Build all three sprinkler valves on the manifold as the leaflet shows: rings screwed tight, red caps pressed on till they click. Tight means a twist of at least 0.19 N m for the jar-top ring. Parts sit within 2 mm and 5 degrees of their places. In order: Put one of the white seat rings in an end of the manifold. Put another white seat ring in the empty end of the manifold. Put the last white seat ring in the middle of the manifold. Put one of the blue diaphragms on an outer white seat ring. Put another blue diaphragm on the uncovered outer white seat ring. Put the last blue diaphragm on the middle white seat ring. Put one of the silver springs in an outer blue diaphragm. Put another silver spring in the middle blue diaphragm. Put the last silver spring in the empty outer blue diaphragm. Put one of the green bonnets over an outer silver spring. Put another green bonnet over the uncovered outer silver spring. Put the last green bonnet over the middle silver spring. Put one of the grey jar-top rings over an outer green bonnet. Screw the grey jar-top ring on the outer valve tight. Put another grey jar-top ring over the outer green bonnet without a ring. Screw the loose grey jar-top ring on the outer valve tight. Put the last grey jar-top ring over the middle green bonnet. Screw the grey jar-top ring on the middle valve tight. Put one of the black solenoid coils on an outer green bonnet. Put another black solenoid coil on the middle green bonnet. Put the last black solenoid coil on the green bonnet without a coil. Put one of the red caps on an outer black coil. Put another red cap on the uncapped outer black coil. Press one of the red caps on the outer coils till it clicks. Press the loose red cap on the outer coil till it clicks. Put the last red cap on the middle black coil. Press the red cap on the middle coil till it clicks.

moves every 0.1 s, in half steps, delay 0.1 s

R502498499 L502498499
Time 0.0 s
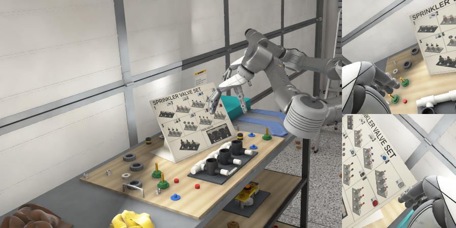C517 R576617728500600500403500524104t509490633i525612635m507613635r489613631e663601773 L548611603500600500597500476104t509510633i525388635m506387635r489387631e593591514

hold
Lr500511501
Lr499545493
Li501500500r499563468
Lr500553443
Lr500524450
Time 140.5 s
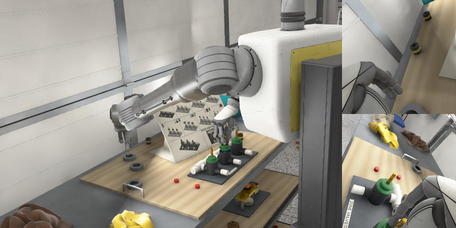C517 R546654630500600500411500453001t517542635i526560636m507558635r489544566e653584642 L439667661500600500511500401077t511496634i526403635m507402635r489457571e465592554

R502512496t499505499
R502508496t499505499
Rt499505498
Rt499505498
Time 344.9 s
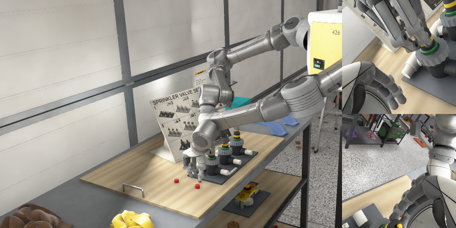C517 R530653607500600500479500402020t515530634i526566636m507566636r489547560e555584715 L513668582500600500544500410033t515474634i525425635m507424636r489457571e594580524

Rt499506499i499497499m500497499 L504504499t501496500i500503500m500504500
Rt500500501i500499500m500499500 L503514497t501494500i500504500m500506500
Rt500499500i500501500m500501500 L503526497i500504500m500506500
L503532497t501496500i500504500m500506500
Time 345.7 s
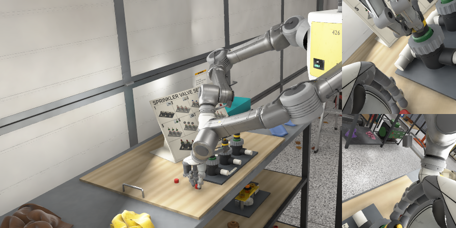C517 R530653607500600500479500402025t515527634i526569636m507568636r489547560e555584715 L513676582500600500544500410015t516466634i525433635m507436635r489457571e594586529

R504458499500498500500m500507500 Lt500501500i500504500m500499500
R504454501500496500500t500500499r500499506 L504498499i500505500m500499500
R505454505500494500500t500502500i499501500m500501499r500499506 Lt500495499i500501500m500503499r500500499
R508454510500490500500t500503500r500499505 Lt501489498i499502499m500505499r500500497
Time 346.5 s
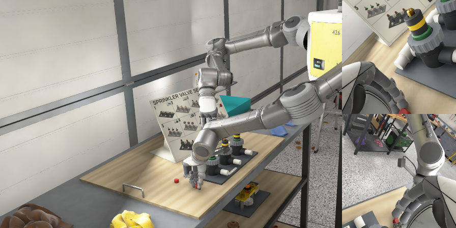C517 R532636612499600500490500400034t515526634i525576636m507576635r489543571e553570721 L513676582500600500544500410012t516464634i525435635m507438635r489456568e594586529

R530482553502480498500e511446532 L504490501t500493498m500504498r500500497
R533488558500476500500e518450539 L504478501t500493498r500499497
R536492566500474500500 L504458501500494502500
R542500575502470498500 L507438505500490500500t500493498r500499497e493450469
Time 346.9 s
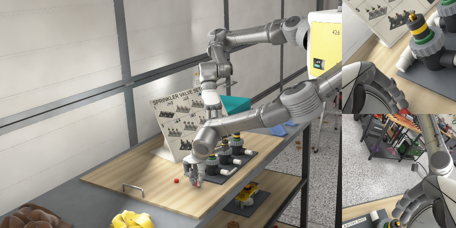C517 R537632622499600500503500400034t515526634i525576636m507576635r489543571e557560729 L513675582500600500544500410011t516464634i526435635m507439635r489456564e594585528

R546508584502466498500 L511424514500486500500t500492498e489436468
R550516590502462498500 L517424521500484500500t500491497i499505498m500504498r500499498e492434471
R548522590502460498500 L523428532502484500500t501490497m500505498e495438477
R547528588502460500500 L529430541502482500500t501489497r500498499e494446483
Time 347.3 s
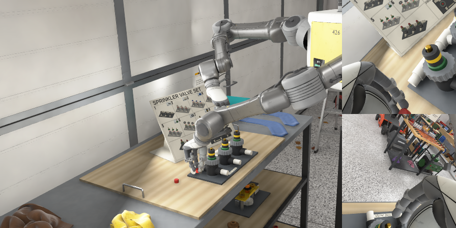C517 R547635641499600500530500405034t515526634i525576636m507576635r489543571e564551740 L515659586500600499554499416011t516464634i526435635m507439635r489455561e593572520

R547532586502460500500 L534434552502480500500t501489497e498468488
R546536584502462498500 L540438565502478500500t500490497
R544542583502462498500 L543448567502478500500t500490497i499506498
R543548579502462500500 L542462563500482500500t500490497
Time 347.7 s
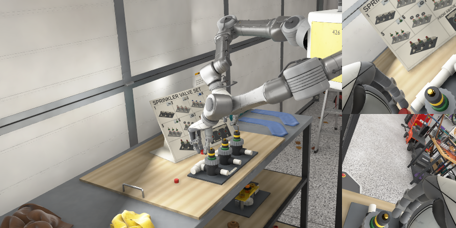C517 R556642659499600499555500416034t515526634i525576636m507576635r489543571e572548746 L522646598500600500565500424011t516464634i526435635m507439635r489453560e593564516

R540552573502464500500 L534476552500486500500t500490497
R534554566502468500500 L524488538502492500500t500490497
R530554555502474500500 L515498521502496500500t500490497
R526554544502478500500 Lt500492498i499505499
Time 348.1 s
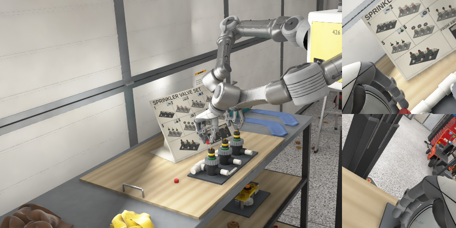C517 R564652674499600499574500432034t515526634i525576636m507576635r489543571e576549750 L527642607500600500572500430010t516464634i526435635m507439635r489453560e593568518

R522552534502480500500 Lt500494498i499504499m500504498
R516550525502482500500 Lt500493498
R512544518502486500500 Lt500493498
R508536509502490500500 L504498499t500493498
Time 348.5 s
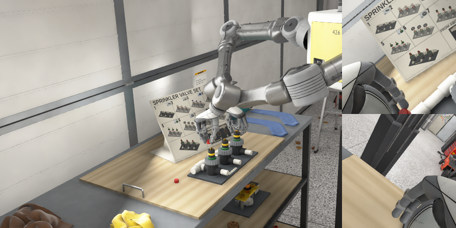C517 R567664681500600499582499443034t515526634i525576636m507576635r489543571e576555750 L528642608500600500572500431011t516464634i526435635m507439635r489453560e593569518

R505522503502494502500 Lt500493498
R502510500
hold
R504498499500500500500
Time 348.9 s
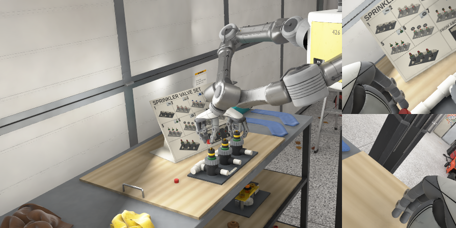C517 R567668682500600500584500446034t515526634i525576636m507576635r489543571e575559749 L528642608500600500572500430011t516464634i526435635m507439635r489453560e593569518

hold
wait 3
L503500497
hold
hold
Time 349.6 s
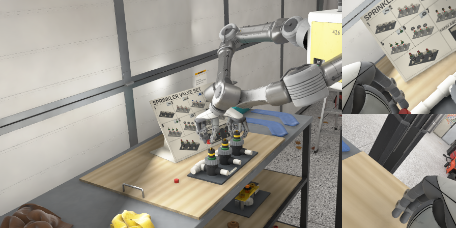C517 R568668682500600500584500446034t515526634i525576636m507576635r489543571e575559749 L528642608500600500572500430011t516464634i526435635m507439635r489453560e593570518

hold
R502510500t500503500i500495499m500497500e492506493 L507504496
R502522500t501504500i500494499m500495500e490514490 L513512495
R502530500i500495500 L513516495
R502532500t501503500i500496500m500495500 L509516496
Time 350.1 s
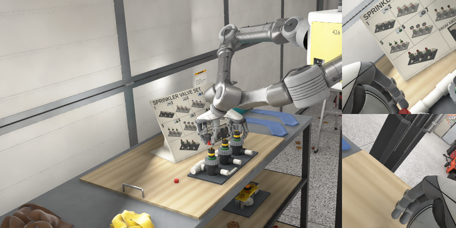C517 R568670682500600500584500446029t515528634i525572635m507574635r489543571e574560748 L529643607500600500572500430011t516464634i526436635m507439635r489453560e594571517

R502526500t500503500i500496500m500495500 L505512497
R502516500t500503500i500495500m500495500 L504512499
R504506499t501503500i500496500m500495500 L504512499
Rt501503500i500496500m500495500 L504512499
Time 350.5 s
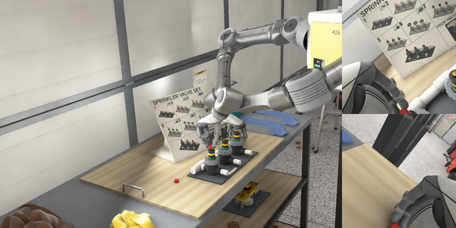C517 R567676682500600500584500446020t515531634i525568635m507568635r489543571e573564746 L529646607500600500572500431011t516464634i526436635m507439635r489453560e595573517

Rt501504500i500495500m500495500
R502498500t500501500m500495500
Rt500499500m499500500
Rt500505499i500499499m499498499r500500499
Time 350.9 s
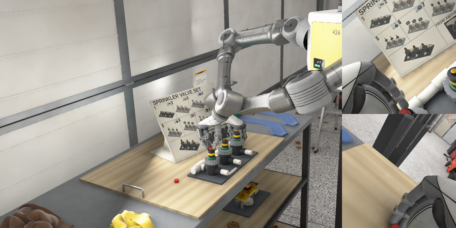C517 R568676682500600500584500446013t516533634i526563636m507563636r489543571e573564746 L530648607500600500572500430011t516465634i526436635m507439635r489453560e595575518

Rt501511498i499498499m500497498r500500497
Rt501512497i499497499m500495498
Rt501508498i499497499m500496498r500500497
R502496498t500507498r500500497
